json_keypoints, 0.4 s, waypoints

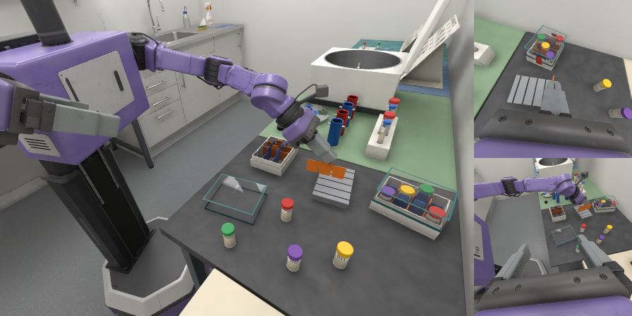R 350 -247 337, 36 74 -57, 91 -40 6, 94. L 718 2 133, 74 -16 -66, -22 -98 0, 1. Camera 643 -481 482, -25 76 -61, 96 26 -6
{"right": {"points": [306.7, -335.6, 404.9, 298.0, -224.0, 333.3, 402.2, -269.7, 340.2]}, "left": {"points": [630.1, 22.0, 211.8, 716.2, -8.0, 133.0, 720.8, 12.5, 133.1]}}

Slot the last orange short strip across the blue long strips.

{"right": {"points": [306.4, -334.5, 405.4, 297.8, -223.0, 333.6, 402.0, -268.8, 340.6]}, "left": {"points": [482.5, 130.1, 206.5, 566.1, 94.3, 127.6, 572.0, 113.5, 127.6]}}
